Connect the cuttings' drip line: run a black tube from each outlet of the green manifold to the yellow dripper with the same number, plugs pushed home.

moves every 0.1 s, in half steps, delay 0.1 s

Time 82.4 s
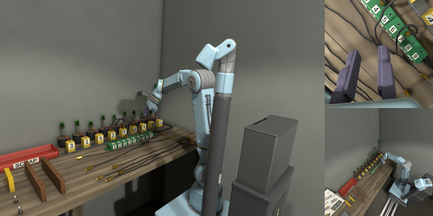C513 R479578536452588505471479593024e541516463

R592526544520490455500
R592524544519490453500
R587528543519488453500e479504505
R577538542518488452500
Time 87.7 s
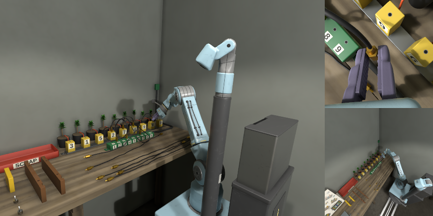C513 R481599588423563490481493598013e532544517

R446510491486502522500
R451510492494502509500
R469508494
hold
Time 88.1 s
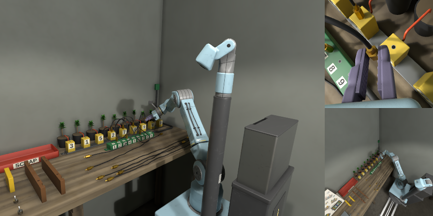C513 R470601586415551485482499598013e529547519

hold
hold
R493502519
R486506536498500501500
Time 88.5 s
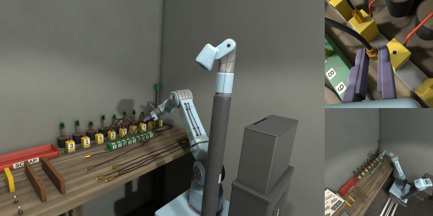C513 R469601587415551485482499598013e529548520

R488512532
R494512516
R497512507500500500500
R498516504
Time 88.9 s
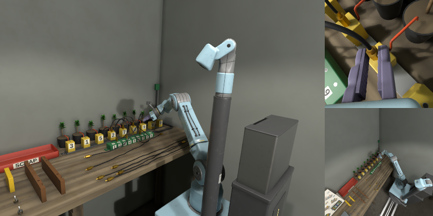C513 R467604592415550485482500598013e528553524

R500518500501500497500
R500524500
R500530500499500496500
R500536500
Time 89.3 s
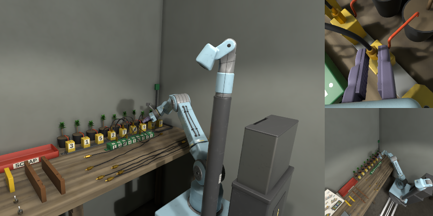C513 R467606592415550485482500598013e528554525

R500538500501500494500
R500532500
hold
hold
R500516500499500496500
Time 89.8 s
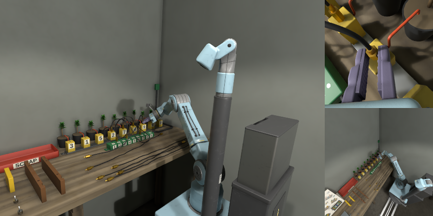C513 R467607592415550485483499598013e528554525

R500502500499498498500
R500498500
R500496500
hold
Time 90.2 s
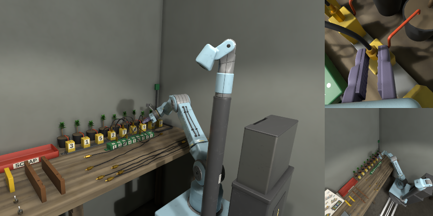C513 R467607592415550484482500598013e528555525

hold
R500498500
R500500500500500500511
hold
hold
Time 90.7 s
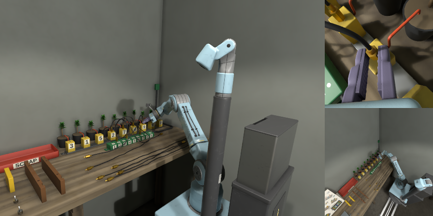C513 R467607592415551484482500598019e528554525

hold
R504498499500502500500
R522480507500504500500
R539456512500506500500
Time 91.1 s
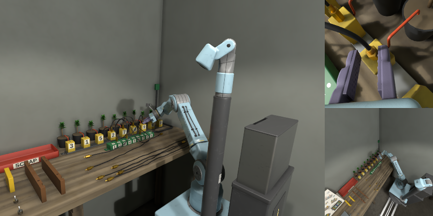C513 R467607592415551485483500598024e529553525

R550424510503518501500
R548402499506526498500
R540388480514512495500
R532394466524492493500
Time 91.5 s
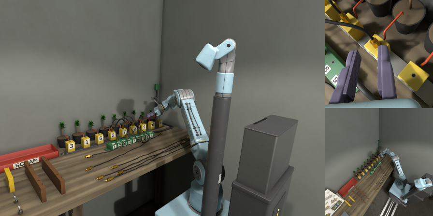C513 R478589593414552498495496600024e534541515

R535412445538474489500
R540434427546460483500
R542464419553452481500
R540490417554450480500
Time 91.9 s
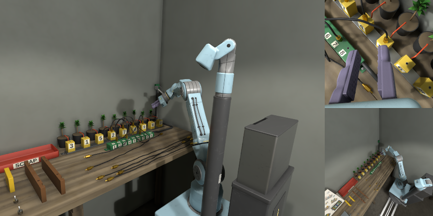C513 R486571580420560497472468591024e541529500

R540500417554448480500
R539502415556446479500
R532504418554446480500
R518504420551444480500
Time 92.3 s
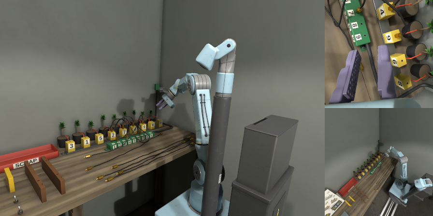C513 R495571562431572496437443553024e547520483

R502506421549442479500
R484506424545440481500
R467508426541436482500
R455510427537434480500
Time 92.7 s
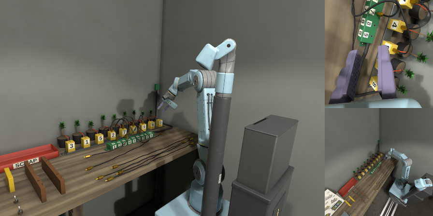C513 R494572545443582497418443496024e550517469

R448512431537436480500
R446510431537434480500
R444510432534434482500
R441514434533432480500
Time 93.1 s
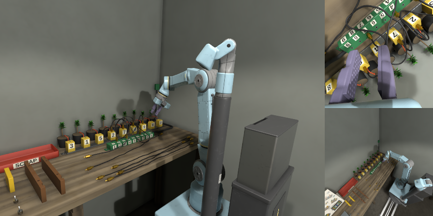C513 R483575529458591496427464442024e549516463

R441514438528432481500
R438516441526430482500
R437518443522432483500
R440518447519434482500
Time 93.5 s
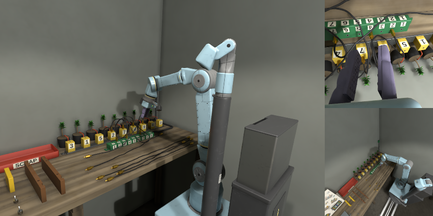C513 R470578515472596498466489407024e544516463

R450516459514446485500
R465510470509462489500
R482506484505480494500
R494502495502494499500
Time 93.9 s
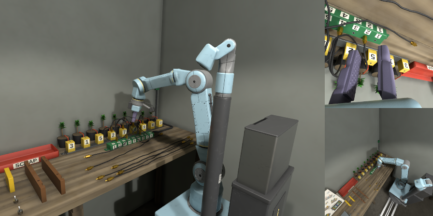C513 R461581506483598500501500400024e539517466

hold
R501500502
hold
hold
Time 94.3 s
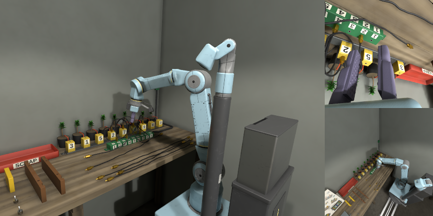C513 R461581506483598500502500400024e539517466

R473512489498490504500
R444524475497480509500
R418536464495472513500
R403542457492466517500
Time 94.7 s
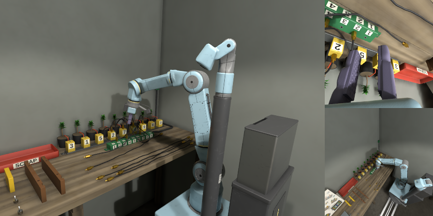C513 R453584503478598496512499401024e534519469

R396546454491464518500
R395546453492462520500
R399552455493462522500
R404564459493462522500
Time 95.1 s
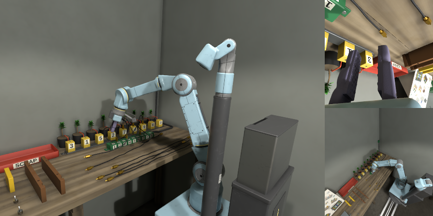C513 R431594492468593482540496408024e520526479

R423580472495464521500
R441590484496470519500
R461578493497484514500
R473558496
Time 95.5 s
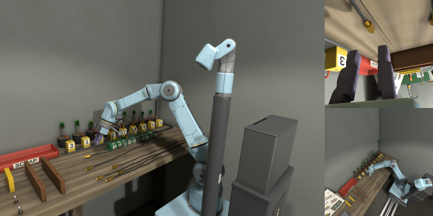C513 R415612486462587470561500421024e508536490

R486532497499498503500
hold
R501500502
hold
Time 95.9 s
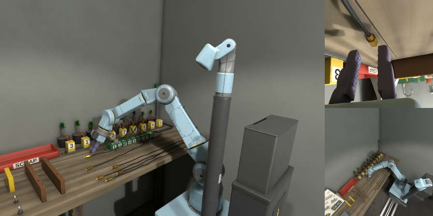C513 R413617486460586469562501422024e506539491

R499504498
R490512492499502498500
R479520487
R479522490
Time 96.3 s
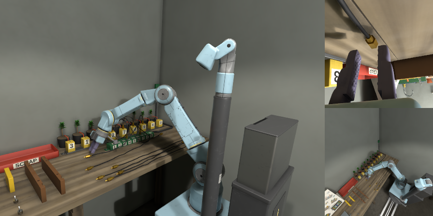C513 R410620484461587469561500421024e503540491

R486520493
R491520497
R494518499
R497510499
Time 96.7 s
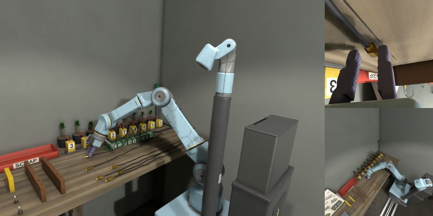C513 R408624483461587469561500421024e500543492

hold
R500500500500500500476
R500500500
hold
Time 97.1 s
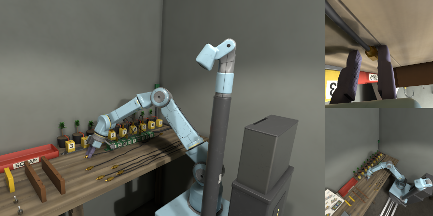C513 R408624483461587469561500421015e500543492

hold
hold
hold
hold
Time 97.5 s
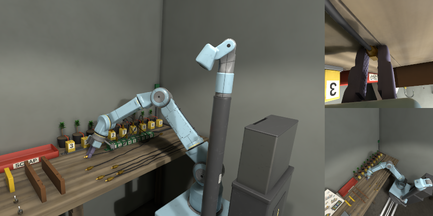C513 R408624483461587469561500421013e500543492

hold
R504472499503500501500
R513440501506498501500
R530414499513494501500
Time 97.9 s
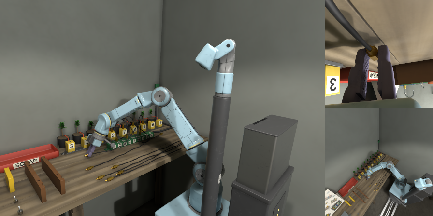C513 R409618483460587471562502421013e503540490

R543406500518492502500
R552398498522490504500
R556396501524490503500
R561402507526488502500
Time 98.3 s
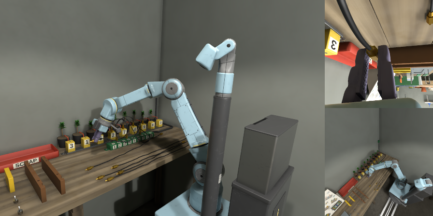C513 R420596483459590482567516427013e518527479

R568408519529486500500
R579426538535482498500
R584452556540480495500
R587474571540480492500
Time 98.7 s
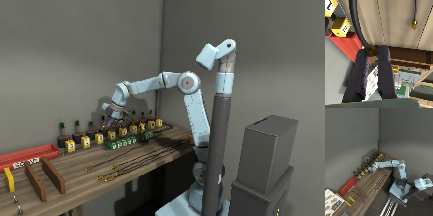C513 R437580492461592501575533443013e534519468

R588490576542480491500
R587498581542480491500
R585498583542480491500
R585500583542480491500
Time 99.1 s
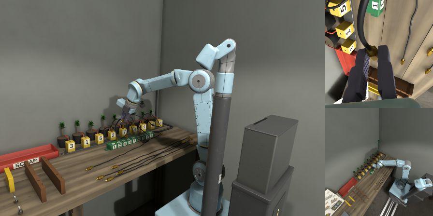C513 R455579509464590525585542468013e544516460

R584498581542480491500
R578496583542482491500
R568496587543482488500
R552498595543482485500
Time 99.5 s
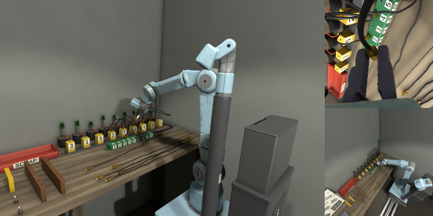C513 R472579528465581547590542495013e551515455

R535498602541484482500
R519502606540486480500
R506504602537488480500
R500516578531490481500
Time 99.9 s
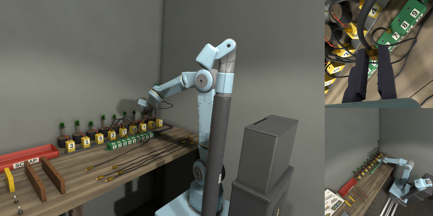C513 R477579551469569566595528516013e547516463

R496528551526494485500
R495530532523496487500
R494534531520496487500
R496538527518496488500
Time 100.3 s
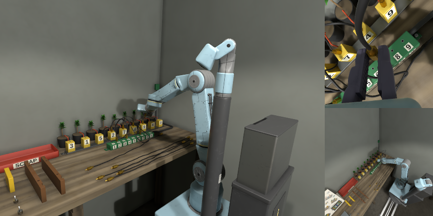C513 R476586560473559576596514523013e541518470

R495542521517496489500
R497546517515496487500
R495546518515496487500
R494548516512496492500
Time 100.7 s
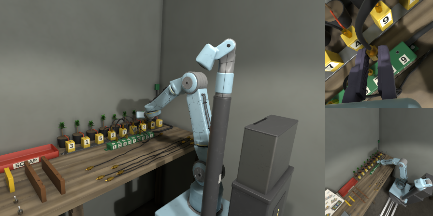C513 R475595565476552582596502527013e535521477

R494548516e470516530
R498532511502500499500e479512519
R498512501502500499500
hold
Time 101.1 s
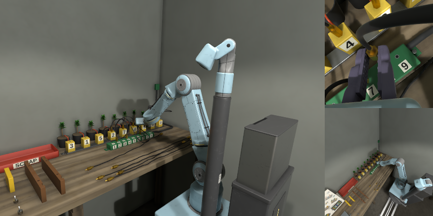C513 R474602567476550583596500528013e530523481

hold
hold
R521506513
R540514524502500499500
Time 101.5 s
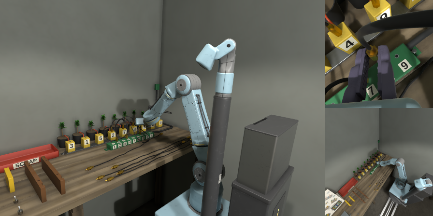C513 R476603568476550583596500528013e531523482

R535528520
R514538507
R504536502
R503526501
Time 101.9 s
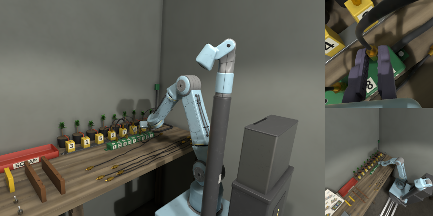C513 R481610570476549584596499528013e531525487

R502518499
R500516500
R498518501499500498500
R500524500496500498500
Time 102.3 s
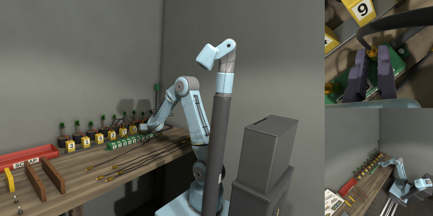C513 R481613570476549584596499528013e530526489

R500530500
R500534500493500497500
R500536500
R500528500
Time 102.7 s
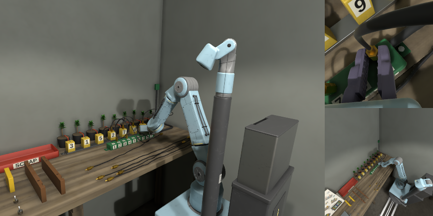C513 R481615570476549584596500527013e529527491

R500528500
hold
hold
R500514500497498495500
R500500500499498496500
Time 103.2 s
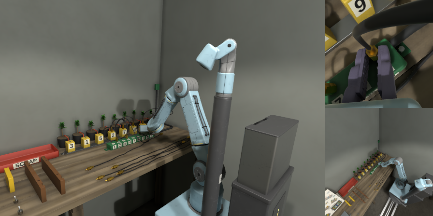C513 R481615570476549584596500527013e529527491

R500498500
R500496500499500498500
hold
hold
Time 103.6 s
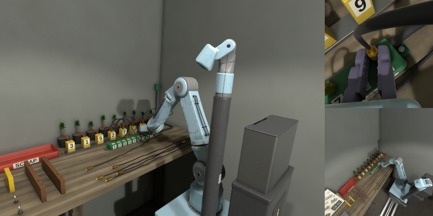C513 R481615570476550583596499528013e529527490

R500498500
R500500500500500500511
hold
hold
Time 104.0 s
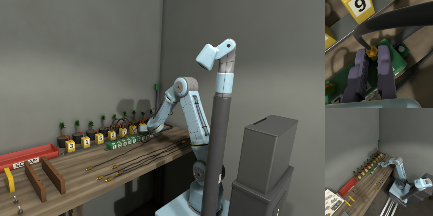C513 R481615571476550583596499528022e529527490

hold
R502498496
R508482480
R516458463
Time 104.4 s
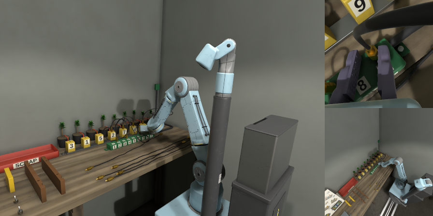C513 R482613569476550583596499528024e530526488

R517430454
R517410457498500501500
R514410464495502503500
R512424475493502504500
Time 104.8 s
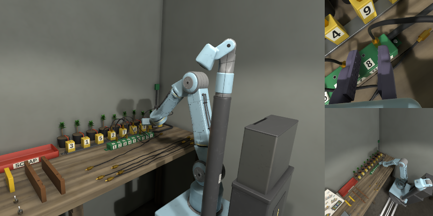C513 R485596560476551583596500528024e540518471

R508432480492500506500
R507438481492502506500
R501450477489502505500
R498456475489502505500
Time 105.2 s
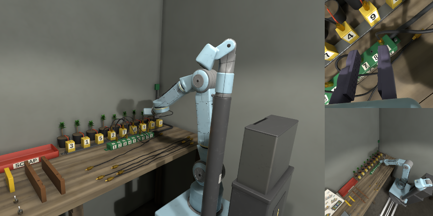C513 R487583555475556579596506527024e548515461

R498456472489504505500
R489462466484504508500
R474476448476506511500
R461490435470506513500
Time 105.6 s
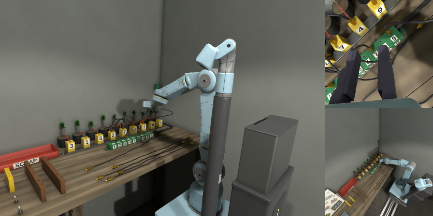C513 R484574547474563573596515522024e552515455

R448500424465508516500
R438510412459510518500
R428518401456512518500
R427520400455514516500
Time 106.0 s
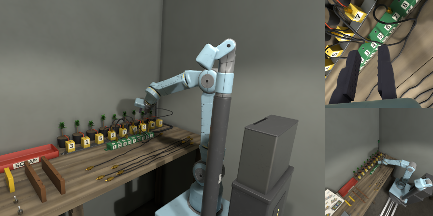C513 R471576527469579553595531508024e551515454

R428520401454514514500
R427518400454514514500
R426518398455516511500
R428518401454518507500
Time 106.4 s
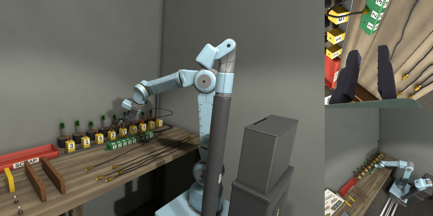C513 R456580504466590528591539485024e545515457

R428520401453518505500
R428520401453518505500
R432532403452518504500
R437550410450518500500
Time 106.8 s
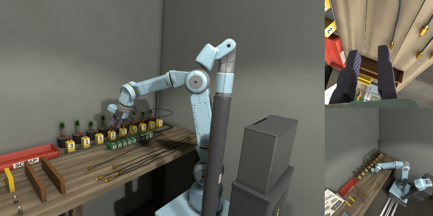C513 R441585482466594499586531460024e535518462

R445570419450520498500
R454586432451518495500
R461596442455516494500
R465596451464514493500
